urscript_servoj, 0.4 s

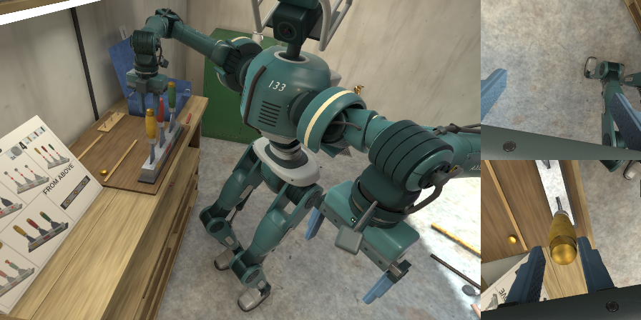R joints 114 60 -102 122 -76 91 -166, 371 -235 1035, 1 -1 -100, -74 68 -1, 36. L joints 26 112 -11 108 115 -99 12, 310 471 1123, 0 0 -100, 0 -100 0, 110. Torso joints 391. Base. Camera 608 551 1481, -50 -61 -61, -83 55 13
servoj([1.9840, 1.0477, -1.7750, 2.1377, -1.3256, 1.5962, -2.8974]) # right
rq_move(172) # right
servoj([0.4516, 1.9632, -0.1934, 1.8824, 1.9986, -1.7206, 0.2168]) # left
rq_move(0) # left
set_torso([0.391])
set_base([0.000, 0.000, 0.0000])

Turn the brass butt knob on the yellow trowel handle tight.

servoj([1.9981, 1.0429, -1.7900, 2.1351, -1.3193, 1.5926, -2.5810]) # right
rq_move(255) # right
servoj([0.4505, 1.9638, -0.1913, 1.8813, 1.9995, -1.7218, 0.2165]) # left
